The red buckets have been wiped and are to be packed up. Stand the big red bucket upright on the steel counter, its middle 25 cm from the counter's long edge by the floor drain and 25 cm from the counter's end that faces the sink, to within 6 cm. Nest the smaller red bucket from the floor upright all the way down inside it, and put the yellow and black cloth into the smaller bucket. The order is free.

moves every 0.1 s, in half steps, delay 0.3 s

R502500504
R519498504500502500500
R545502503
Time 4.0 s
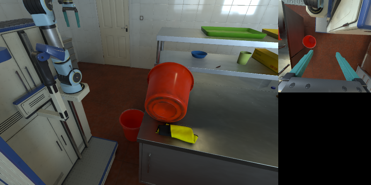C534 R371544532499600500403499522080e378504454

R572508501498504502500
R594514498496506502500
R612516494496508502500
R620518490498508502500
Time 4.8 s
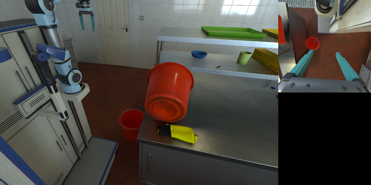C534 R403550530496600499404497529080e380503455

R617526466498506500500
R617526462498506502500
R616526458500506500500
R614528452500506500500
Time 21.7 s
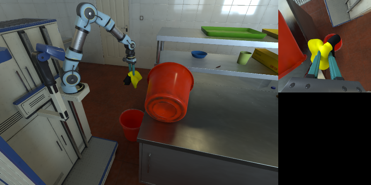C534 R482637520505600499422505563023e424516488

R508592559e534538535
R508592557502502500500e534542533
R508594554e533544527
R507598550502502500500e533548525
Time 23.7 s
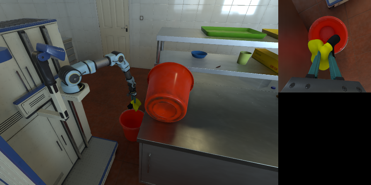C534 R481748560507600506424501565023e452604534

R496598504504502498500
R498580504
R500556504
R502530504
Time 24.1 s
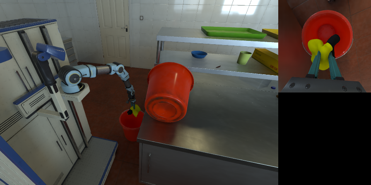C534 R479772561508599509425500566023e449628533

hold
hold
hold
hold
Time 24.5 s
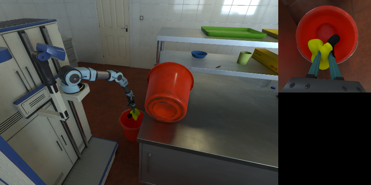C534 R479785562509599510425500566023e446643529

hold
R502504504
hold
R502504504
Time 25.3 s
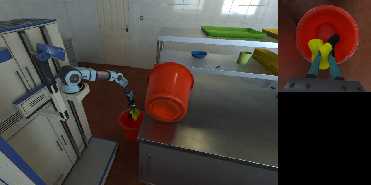C534 R479785562509599510425500566023e446643529

hold
hold
hold
hold
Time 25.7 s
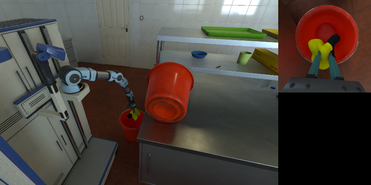C534 R479785562509599510425500566023e446643529

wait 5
R502506504
R502514504e518486498
R502522502e518494498
R504528502e520500498
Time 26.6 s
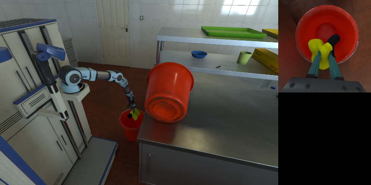C534 R479785562509599510425500566023e446643529

R504534504e518506498
R502544504e518516498
R502548504e518522496
R502554502e516530494
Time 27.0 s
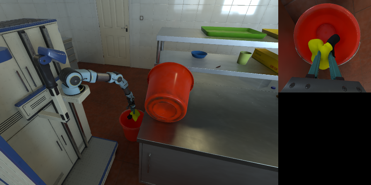C534 R479790562509599510425500566023e446647529

R502554502e514528495
R504548504e516522496
R504544504e518518498
R502544504e518518498
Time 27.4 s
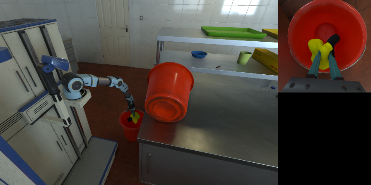C534 R478801562509599510425500566023e446657529

R502544504e516518498
R502540504e516514500
R502542502e516516498
R504542502e516516498
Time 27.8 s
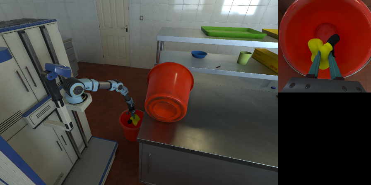C534 R479811562509599510425500566023e446668528

R504544502e516518498
R502546504e516520498
R502544504e516518498
R502544502e516518498
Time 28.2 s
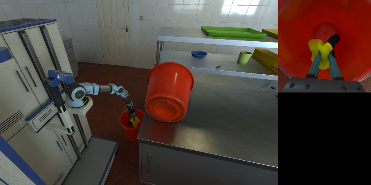C534 R479820562509599510425500566023e446677528

R502544502e516520498
R502542502e516518498
R502538504e516514500
R502540504e514516501
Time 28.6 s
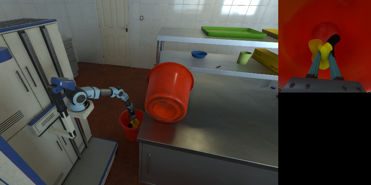C534 R479829562509599510425500566023e446686528

R502544502e514520499
R502544502e514520499
R502542502e514520499
R502540502e514518499
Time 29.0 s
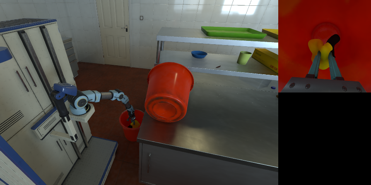C534 R479838562509599510425500566023e446695529

R502540502e514516499
R502542502e514518501
R502542502e514520501
R502542504e514520499
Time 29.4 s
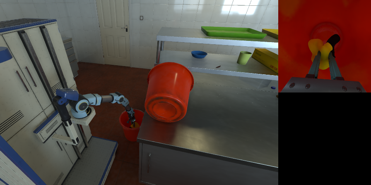C534 R479847562509599510425500566023e446704528

R502542502e514520499
R500540502e514518501
R502534502e514510503
R502530502e517506504
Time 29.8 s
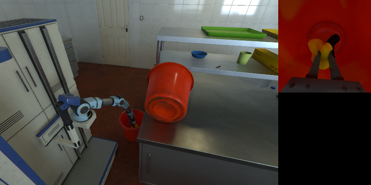C534 R479856562509599510425500566023e446713528

R502522502e516500500
R502512502e514492499
Re512486499
hold
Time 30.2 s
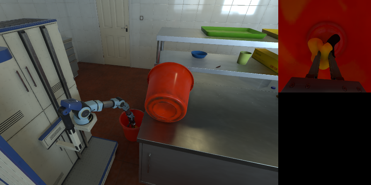C534 R479864562509599510425500566023e447720529

hold
hold
hold
hold
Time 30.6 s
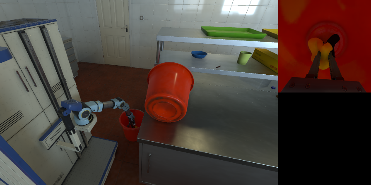C534 R479864562509599510425500566023e447721529

hold
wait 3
R502502502500502500537
hold
hold
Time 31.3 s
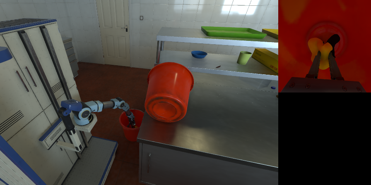C534 R479864562509599510425500566023e447721529

R500502502500500500500
hold
hold
hold
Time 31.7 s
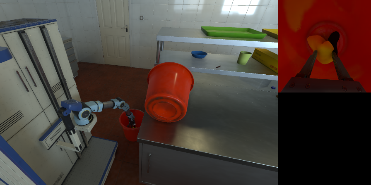C534 R479864562509599510425500566055e447721529

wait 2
R502500502
R502494502e512474499
R502486502e512466499
R502480502e512460499
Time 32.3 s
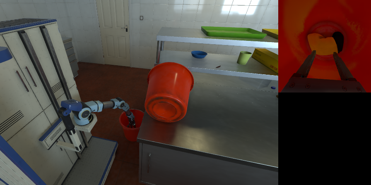C534 R479864562509599510425500566060e447721529

R502476502e512456497
R502468502e512448497
R500462502e514442497
R500456502e514434499
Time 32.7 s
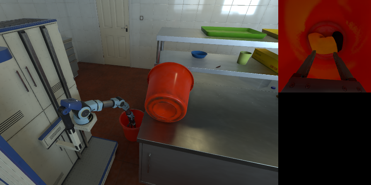C534 R479861562509599510425500566060e447718529

R502452502e516428500
R502456502e516432500
R502462502e514440499
R502464502e514442497
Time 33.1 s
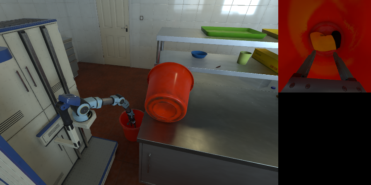C534 R479852562509599510425500566060e447709529

R502462502e514442497
R500462502e514440497
R500462502e514440497
R502464502e514442497
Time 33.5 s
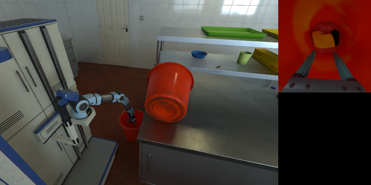C534 R479843562509599510425500566060e447700530

R502466502e514444497
R502466502e514444497
R502464502e514442497
R502460502e516438496
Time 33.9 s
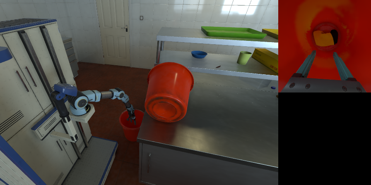C534 R479834562509599510425500566060e447691530

R502460502e516438496
R502460504e516436496
R502466502e514442497
R502466502e514444497
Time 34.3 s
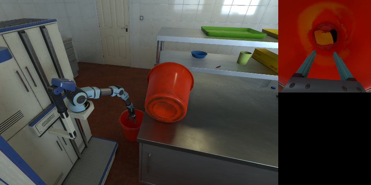C534 R479825562509599510425500566060e447682530

R502462502e516438496
R502460504e518438496
R502464502e516440494
R502462502e516438496
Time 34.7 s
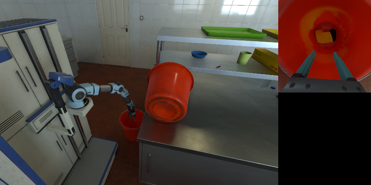C534 R479817562509599510425500566060e447674530

R502462502e516438496
R504460504e516436496
R504460504e518436496
R502466502e517442494
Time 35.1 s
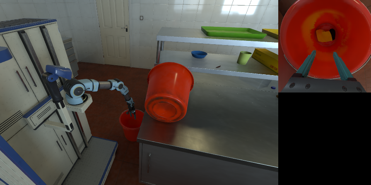C534 R478808562509599510425500566060e447665530

R502464502e517440494
R502462504e516436496
R502462504e516438496
R502462502e518436496
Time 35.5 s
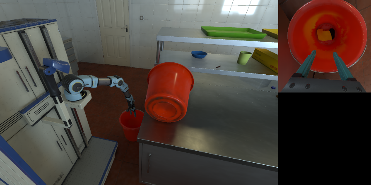C534 R479799562509599510425500566060e447656530

R502464502e518438496
R502466502e518440496
R502466502e517440494
R504464504e517438494
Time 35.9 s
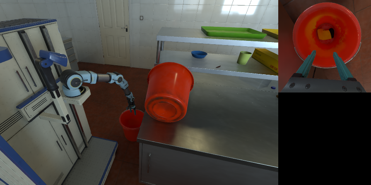C534 R479789562509599510425500566060e447647530

R504466504e517440494
R502468502e518442496
R502470502e517442494
R504474504e515450492
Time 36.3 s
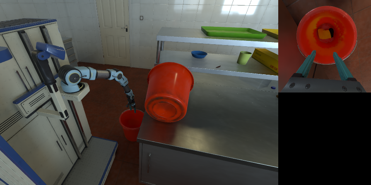C534 R479781562509599510425500566060e447639530

R502482504e515458490
R502488504e517462494
hold
hold
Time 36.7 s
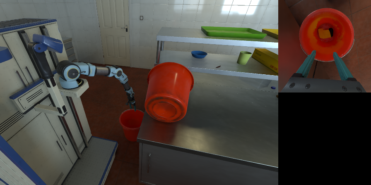C534 R479774562509599510425500566060e446632530

hold
hold
R506476503498502502500
R512448503496504504500
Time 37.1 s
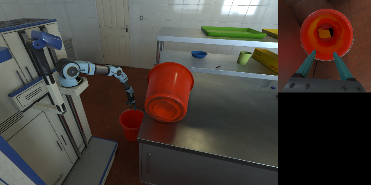C534 R479772562509599510425500566060e446630529

R520426502497504506500
R526414499495504507500
R532404501493506507500
R534404500493508507500
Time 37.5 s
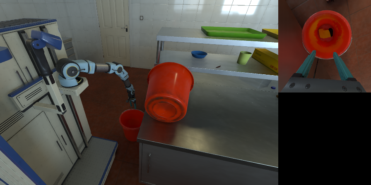C534 R480764562507599509426499567060e448624531

R536402500495508507500
R536402500495508507500
R536402498494508505500
R534404496494510505500
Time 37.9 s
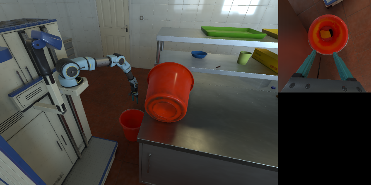C534 R486743561503600505429499571060e454605531

R534400496494510505500
R532402495494510505504
R531400493494510505500
R531402491496512502504
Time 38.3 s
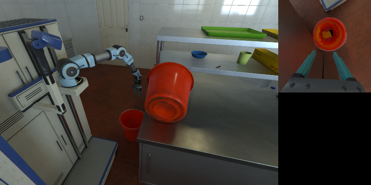C534 R494721560500600501434499575060e457587530

R527402489496512502500
R525400487494512503503
R523398486494514503500
R518400484496514502503
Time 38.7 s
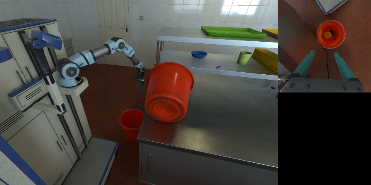C534 R500699558498600499441500581068e457571526

R518400480496516500500
R516398478494518501504
R514400476494518501500
R513402472496518498500
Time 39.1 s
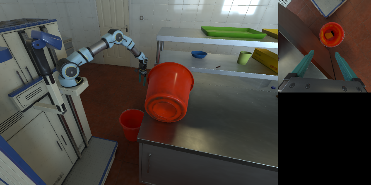C534 R504676554496600496449501586074e455556522

R511402471496518498500
R511400467494520499500
R512402465494520499500
R514402462496520496500
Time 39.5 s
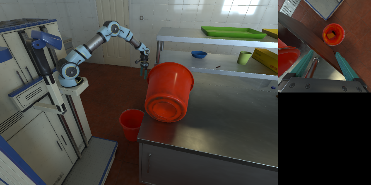C534 R506654547497600494462505592078e450542517

R516406458496522496500
R519408454493524495500
R527412451493524495500
R533416448493524493500
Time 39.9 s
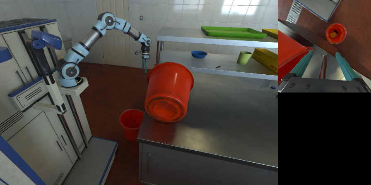C534 R509633538498600491477509597078e444529512

R542422443493524493500
R550428440493522491500
R562438439493522489500
R568446441493522489500
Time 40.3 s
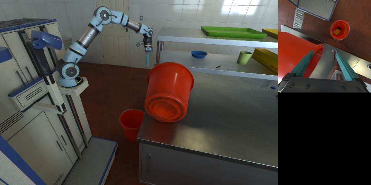C534 R515614526501599487496513599078e440522506

R574454438491522489500
R578460440491520489500
R579468444491518489500
R577474448491516489500
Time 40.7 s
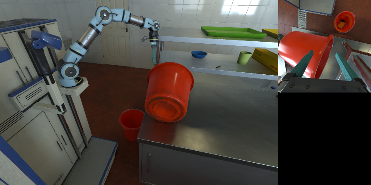C534 R528601512506598481514518597078e442521502

R562480461493512491500
R545486473493508493500
R527490487
R512496499498502498500
